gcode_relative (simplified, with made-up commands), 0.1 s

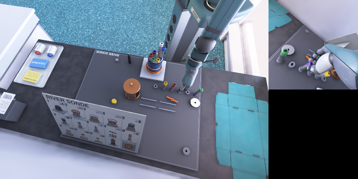R 429 -298 94, 0 0 -100, 76 -65 0, 9, tips 16 34 124, 24 59 125, 6 58 125. Base. Camera 621 -610 732, -35 7 -93, 25 97 -2

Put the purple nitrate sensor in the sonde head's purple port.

G91 G1 X0.0 Y0.0 Z1.8 A0.0 B0.0 C0.0 S0.0
